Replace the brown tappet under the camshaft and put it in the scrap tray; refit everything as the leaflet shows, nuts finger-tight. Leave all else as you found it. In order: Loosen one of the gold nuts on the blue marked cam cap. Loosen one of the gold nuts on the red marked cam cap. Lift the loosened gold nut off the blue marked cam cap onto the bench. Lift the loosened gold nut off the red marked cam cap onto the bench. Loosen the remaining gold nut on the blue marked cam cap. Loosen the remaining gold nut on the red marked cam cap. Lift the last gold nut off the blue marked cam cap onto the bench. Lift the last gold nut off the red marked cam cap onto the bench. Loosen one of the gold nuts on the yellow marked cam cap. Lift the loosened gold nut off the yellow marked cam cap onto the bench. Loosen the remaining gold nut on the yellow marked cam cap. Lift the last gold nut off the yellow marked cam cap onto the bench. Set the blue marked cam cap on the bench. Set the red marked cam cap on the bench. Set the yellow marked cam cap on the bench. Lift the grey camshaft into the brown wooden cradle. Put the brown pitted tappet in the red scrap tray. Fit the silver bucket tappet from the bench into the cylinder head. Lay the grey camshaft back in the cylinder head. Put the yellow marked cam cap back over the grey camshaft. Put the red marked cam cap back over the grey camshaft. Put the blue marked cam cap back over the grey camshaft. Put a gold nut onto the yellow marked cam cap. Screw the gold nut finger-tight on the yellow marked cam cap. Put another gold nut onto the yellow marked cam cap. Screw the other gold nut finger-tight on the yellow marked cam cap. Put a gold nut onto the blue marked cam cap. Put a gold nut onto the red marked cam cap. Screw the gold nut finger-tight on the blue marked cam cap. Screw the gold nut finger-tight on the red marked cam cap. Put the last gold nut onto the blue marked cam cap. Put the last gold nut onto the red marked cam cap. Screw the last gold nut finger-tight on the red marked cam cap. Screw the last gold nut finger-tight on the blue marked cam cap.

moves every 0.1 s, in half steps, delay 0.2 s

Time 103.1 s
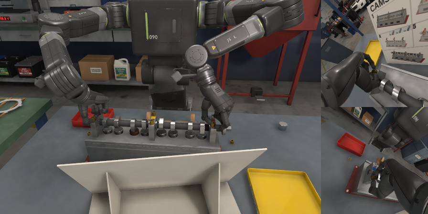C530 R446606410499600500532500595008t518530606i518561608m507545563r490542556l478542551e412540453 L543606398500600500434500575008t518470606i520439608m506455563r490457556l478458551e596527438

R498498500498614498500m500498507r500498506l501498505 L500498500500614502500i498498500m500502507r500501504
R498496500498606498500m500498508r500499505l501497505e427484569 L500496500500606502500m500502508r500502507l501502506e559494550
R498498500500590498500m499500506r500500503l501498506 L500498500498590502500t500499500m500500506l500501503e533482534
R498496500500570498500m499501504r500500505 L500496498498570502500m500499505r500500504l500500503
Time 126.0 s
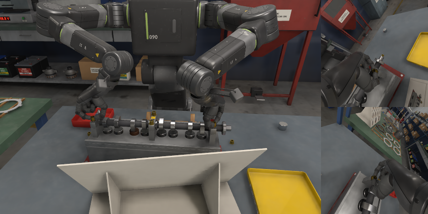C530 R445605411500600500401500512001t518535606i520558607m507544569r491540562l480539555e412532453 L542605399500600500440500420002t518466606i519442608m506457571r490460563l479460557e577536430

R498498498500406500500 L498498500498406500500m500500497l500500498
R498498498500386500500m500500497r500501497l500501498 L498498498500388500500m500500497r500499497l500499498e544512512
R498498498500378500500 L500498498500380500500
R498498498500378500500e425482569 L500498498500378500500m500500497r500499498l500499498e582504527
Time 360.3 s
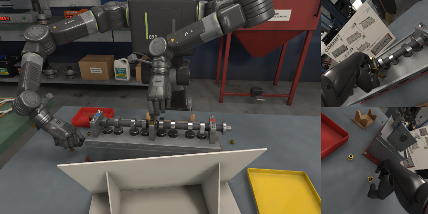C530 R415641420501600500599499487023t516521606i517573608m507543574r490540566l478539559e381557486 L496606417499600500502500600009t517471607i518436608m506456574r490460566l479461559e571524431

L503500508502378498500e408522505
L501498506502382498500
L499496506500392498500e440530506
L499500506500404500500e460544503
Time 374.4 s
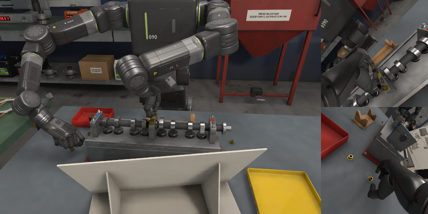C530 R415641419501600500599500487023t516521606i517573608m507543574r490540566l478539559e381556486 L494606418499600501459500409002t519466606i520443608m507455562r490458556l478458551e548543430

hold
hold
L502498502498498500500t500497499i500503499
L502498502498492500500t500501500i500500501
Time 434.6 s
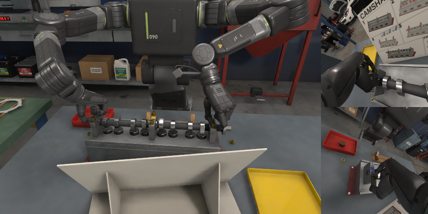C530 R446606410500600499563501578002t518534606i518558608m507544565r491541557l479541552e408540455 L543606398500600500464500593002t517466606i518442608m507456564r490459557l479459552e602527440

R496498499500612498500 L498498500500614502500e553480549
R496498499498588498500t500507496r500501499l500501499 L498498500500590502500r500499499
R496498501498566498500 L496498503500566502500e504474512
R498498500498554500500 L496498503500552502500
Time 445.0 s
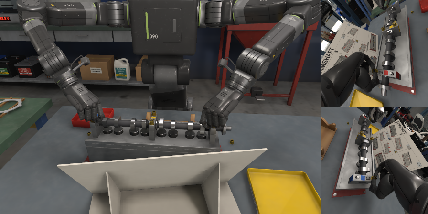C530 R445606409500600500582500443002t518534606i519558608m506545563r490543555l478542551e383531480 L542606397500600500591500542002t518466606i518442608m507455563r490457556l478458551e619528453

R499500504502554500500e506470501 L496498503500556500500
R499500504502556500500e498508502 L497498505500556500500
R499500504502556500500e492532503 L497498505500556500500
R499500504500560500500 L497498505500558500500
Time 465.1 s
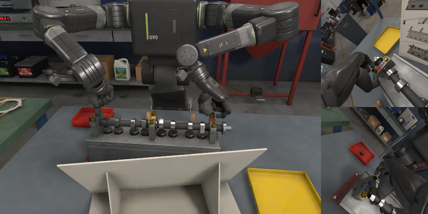C530 R447606424501600501480500598009t518529606i518565608m506543574r490540566l479539560e408535456 L544606412499600499405500532009t518470606i518435608m506457574r490460566l479461559e595535436

L500496502
hold
Rt500501500i500499500 L500498502500500500500t500499500i500501500
Rt500505500i500495500 Lt500495500i501505500
hold
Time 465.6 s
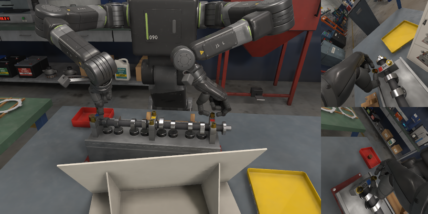C530 R447605424500600500461500592009t518529606i518565608m506543574r490540566l479539560e410534454 L544605412500600500401500512009t518470606i518435608m506457574r490460566l479461559e588530434

Ri500495500 Li501505500
Rt500497500i501495500 Lt500503500i500505500
Ri501495500 Lt500502500i500501500
Rt500498500i500499500 Lt500499498i500503498m500500499r500500499
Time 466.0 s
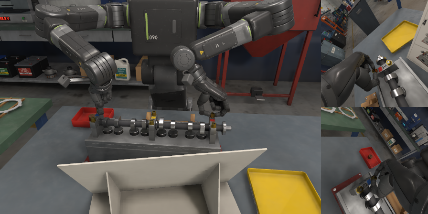C530 R447605424500600500461500592003t518533607i518560608m506543574r490540566l479539560e411534454 L544605412500600500401500512003t518467607i519440608m506457574r490460566l479461559e588530434

Rt500503498i500498498m500500499r500500499l500500499 Lt500495498i501504497m500500497r500500497l500500497
Rt500507498i500496497m500500497r500500497l500500498 Lt500497498i500503498
Rt500508497i501494496l501500497 Lt500497499m500500497r500500497
Rm500500497r500500497 Li500503499m500500497r500500497l500500498
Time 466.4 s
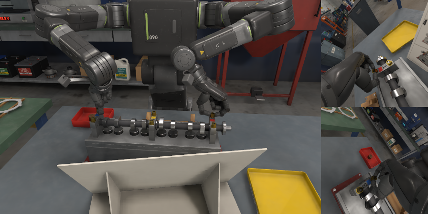C530 R447605424500600500461500592003t518532606i518558608m506543574r490540566l479539559e410534454 L544606412500600500401500512003t518467606i518442607m506457572r490460564l479461558e588530434

R500498502500518500500t501507497i502492496m500500497r500500497l501501497 L500496502500518500500m500500497l500499498
R500498502500542500500m500500497r500500497e491502505 L500498502500542500500m500500497r500500497l501499498
R500498500500576500500m500500497r500500497l500500498 L502498500500574500500
R500498498500602500500m500500497r500500497l500500498e463508523 L502498500500600500500m500499498r500499498l500499498e550476523
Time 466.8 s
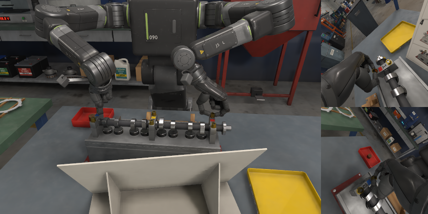C530 R447605424500600500468500595002t518534606i519558607m506543570r490540562l479539556e410534454 L544605412500600500402500520002t518466606i518441608m506457568r490460561l479460555e589530434

R500500498500618500500 L502498500500618500500i501504498m500499498
R500500498498622500500m500500497r500501497l500501498e436506547 L502498498500622500500t500497499i501505498m500499498e587480549
R498498498498624500500 L502498498500622502500t500496498m500499498r499499498l500500499
R498498498500624500500e425498571 L500498498500622502500i501506497m500500498l500500499e611514576
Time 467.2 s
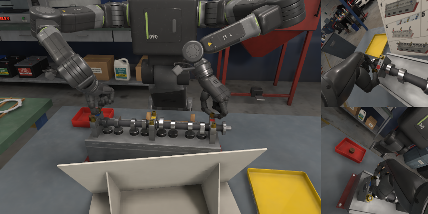C530 R447605424500600500535500594001t518534606i520558608m506543566r491540559l479540553e404536458 L545606412500600501437500577003t518466606i518442608m506456566r490459559l479459553e597526438

R496498499500622498500m500501498r499501499l500501499 L500498500500620500500t501494497i501506497m500500498l500499498
R496498501500620498500e431488582 L500498500498618500500i501507496r500499499
R496498501498606498500 L498498500498604502500
R496498503498588498500m500501499r500501499l500501499 L498498500500588502500t501494497r500499499
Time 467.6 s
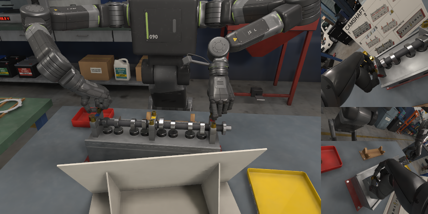C530 R447606423499600500593500537002t518534606i520558608m506544564r490541557l479541552e390536471 L545606411501600501514499599002t517466606i518442608m506455563r490459557l478458551e617527452

R496498503498574498500 L498498502500574502500r500499499
R496498503500566500500e481474539 L498498502500566502500e493464505
R496498503500562500500 L498498502500560502500e488468498
R496498503498556500500 L498498500500554500500e493494495
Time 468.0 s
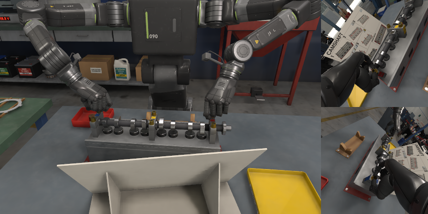C530 R447606423500600500598500479002t518534606i520558608m506545562r490542556l478542551e381533483 L544606411501600500567500574002t517466606i518442608m506455563r490457556l478458551e625525460

R498498502498552500500 L498498500500552500500e506528497
R498500502500552500500 L498498500500552500500e512550498
R499500504500552500500e501474508 L498498500500554500500
R499500504500552500500e495496511 L498498502500554500500
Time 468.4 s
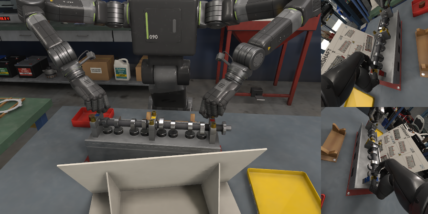C530 R446606423500600500583500444002t518534606i520558608m506545562r490542556l478542551e379527488 L544606411500600500590500544002t517466606i518442608m506455563r490457556l478458551e624523460

R499500506502554500500e488522514 L498498502498556500500
R499500506502556500500e486540512 L496498503498556500500t501495498i501507497
R499500504500558500500e487550508 L496498503500558500500t501494497i501507496
R499500506500574502500e495556493 L498498502500574500500
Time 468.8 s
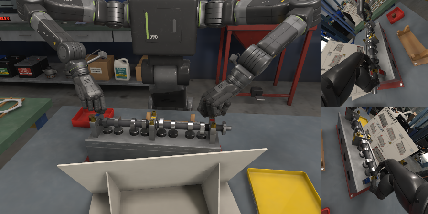C530 R446606423500600500557500418002t518534606i520558608m506545562r490542556l478542551e378525490 L544606411500600500600500509002t518466606i518442608m506455563r490457556l478458551e624531458

R499500506500592502500 L499498504500592500500
R499500506500608500500 L499498504500606500500
R499500506500618500500 L497498505500616500500e419508436
R499500506500622500500 L499498506500620500500t501495497i501506497
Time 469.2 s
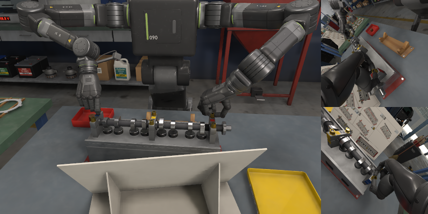C530 R446606423500600500508500400002t518534606i520558608m506545562r490542556l478542551e378534489 L543606411500600500590500457002t517466606i518442608m506455563r490457556l478458551e617535451

R501500506500624502500e577516399 L499498506500624500500t501494497i501507497e410496446
R501500506502624502500 L501498506500624498500
R503500506502622502500e583500416 L501498506498622498500e420492465
R503500506502622502500e583462428 L501500506498622498500
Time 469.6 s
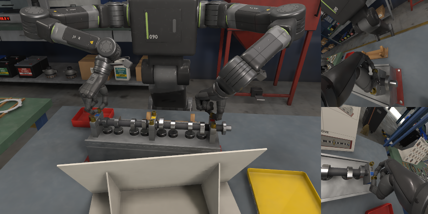C530 R446606424501600499440500420002t518534606i520558608m506545562r490542556l478542551e389537472 L543606412499600500539501408002t518466606i518442608m506455563r490457556l478458551e601537439

R503498506502622502500e587438440 L503498504498622498500e443484480
R503498504502596502500e565446461 L503498504500594498500
R500498502502550500500 L500498502500548498500
R500498502502516500500 L500498502
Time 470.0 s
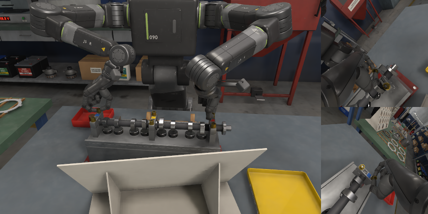C530 R446606424500600499400500499002t518534606i520558608m506545562r490542556l478542551e405532458 L543606412499600501450500413002t518466606i518443608m506455563r490457556l478458551e588535433

Lt500496498i501505497
Rt502507497r500501500 L500498502498500498500t500498499i501503498
Lm500500501r500500501l501501501
hold
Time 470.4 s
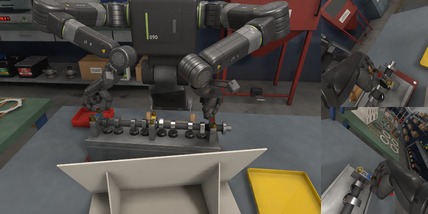C530 R446606424499600499401500512002t517534606i520558608m506545562r490542556l478542551e409529456 L543606412499600501440500420002t518466606i518442608m506455563r490457556l478458551e586534433

Rt501505498i500494497 Lt500499499i500502499
R500498502502498498500t500501499i500498499 L500498502500496500500i500501500r500500499l500499500
R498498502502490498500t500499500i500501500 L500498502500488500500t500501500i500499500m500500499
R498498502502470500500t500498500i501502500 L500498502500470500500t500502500i500499500
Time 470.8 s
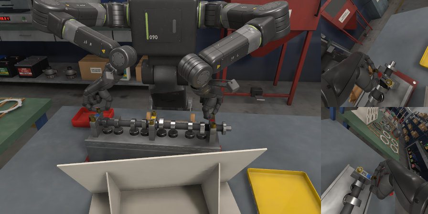C530 R446606424499600499401500512002t518534606i519558608m506545562r490543556l478542551e409529455 L543606412500600500440500420003t518467606i519442608m506455564r490457557l479459552e586534433

R498498502502446500500t500497500i500502500 L498498500500448500500t500503500i500498500e517508506
R498500502502416500500t500497500i500503500 L498498500500416500500t500503500i499497500
R496498503502394500500t500496501i500503500e451474541 L498498500498394500500t500503500i499496500e549508518
R498498502500382500500t500497500i500503500 L500500500500382500500t500501500
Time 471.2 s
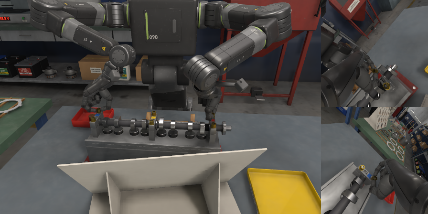C530 R446606424500600500401500486006t518531606i519560608m506545562r490543556l478542551e407528457 L543606412500600500463500407006t518469606i518440608m506455563r490457556l478458551e588535433

R498496502500378500500e427480571 L500496498498378500500i500497500m500501505r500502503l500501501e578502536
R500498502500378500500t500501499i499502500m500499503r500498502l500499502e413504587 L500498500500378502500m500500506r500502506l501502505
R500498500500378500500t500502500m500498507r500499503l500499503 L502496498498378502500m500500507r500502506l500502503
R500500500500380498500i499501500m500498508r500498507l501498506 L502498500498380502500m500500506r500500503l500502505e589494562
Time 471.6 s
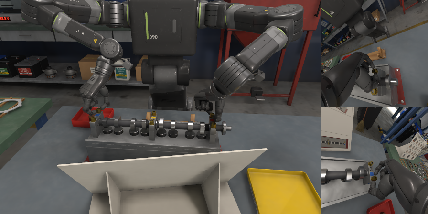C530 R446606424500600501441500419011t518528606i519563608m506545562r490543556l478542551e396523467 L543606412501600500541499409009t518471606i518436608m506456565r490459557l478458552e599537438

R500498500500386498500m500499507r500500505l500499504 L502496500498386502500m500501505r500500502l500500503
R500496500498402498500i499500500m500501505r500499503 L502496500500402502500r500500502
R500498500498420498500r500500502l500500502 L502498500500420502500m500500502r500501503l501500502
R500498498500430498500m500501502r500500502 L500498500498430500500r500500502l500500501
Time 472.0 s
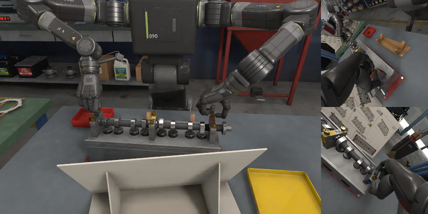C530 R446606424499600501517501401009t518530606i518564608m506543571r490541562l478540556e382524484 L543606411501600500594499466009t518471606i518435608m506457573r490460562l478460557e616536449

R500498498500436498500r500500502e506478503 L500498502498436500500r500500502e527474533
R499496496500444498500r500500502l500500501e517464492 L502498502498444500500l500501501e517464520
R500498498500452500500e507490493 L502498502500452500500
R502494498498454500500r500499501 L500496502500454500500e504466512
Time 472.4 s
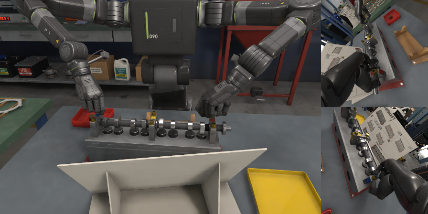C530 R446606423500600501560501420009t518530606i518564608m506544574r490541564l478540558e380520488 L544606411501600500599499512010t518471606i518435608m506456574r490460565l478460558e623533457

R502500502500454500500r500499501l501500501e481558507 L500500502500454500500
R500498502500452498500l501499501 L500498502500452500500e503476510
R498500502500448500500 L501498504500450500500e510502511
R502498502500444500500 L501498504500446500500e516522512
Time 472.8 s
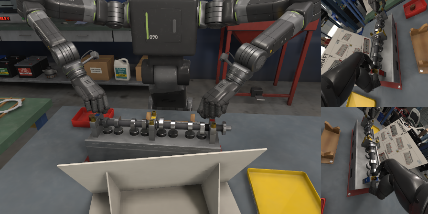C530 R446606423499600500582501442009t518530606i518564608m506544574r490540566l478540559e380523488 L544606411500600500590500543010t518471606i518435608m506456574r490460566l478461559e624526460

R504496501500442500500 L502498502500442500500e511536507
R504498501500440498500 L504498499498440500500
R502498502500428498500 L504498499498428500500
R503498504500418500500 L500496502498416500500
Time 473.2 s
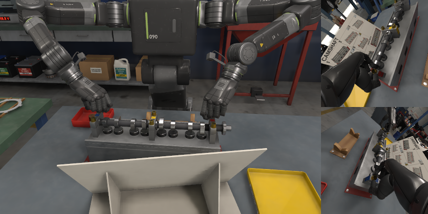C530 R446606423500600500597500477009t518530606i518564608m506544574r490540566l479539559e380530485 L544606411501600501569499573010t518471606i518435608m506456574r490460566l478461559e626529462

R503500504500404500500e546514435 L498498502500404500500
R503500504500392500500 L500498502500392500500
R502498502500382500500 L500498502500382500500
R503500504500378502500e574504425 L501500504500376498500e402510417
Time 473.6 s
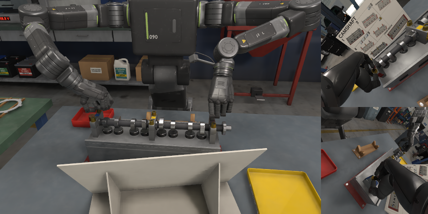C530 R447606423500600500594500534009t518530606i518564608m506544574r490540566l479539559e386536476 L545606412500600501517499598010t518471606i518435608m506456574r490460566l478461559e624533457

R501500504498378502500 L499498506500378498500
R499498506498378502500e571490444 L499498506502378498500e398510435
R499496506500378502500 L497500508502378498500e402486447
R499496504498378502500 L497498508502378498500
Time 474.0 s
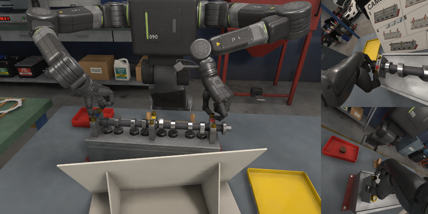C530 R447606423501600500538500592009t518530606i518564608m506544574r490540566l479539559e399537461 L545606412499600500439500579010t518471606i518435608m506456574r490460566l478461559e607535443

R499498504498396502500e539484476 L497496506502396498500e420452473
R498500502498438502500 L499498504504438497500
R498498502 L500494500500476498500
hold
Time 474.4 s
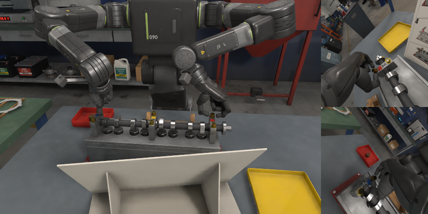C530 R447606424501600500465500594009t518530606i518564608m506544574r490540566l479539559e409535455 L544606412500600500401500517010t518471606i518435608m506456574r490460566l478461559e591533434

hold
Rt500502500i500498500 Lt500498500i500502500
Rt500505500i501495500 Lt499495500i500505500
Ri501495500 Lt500495500
Ri501495500 Li501506500
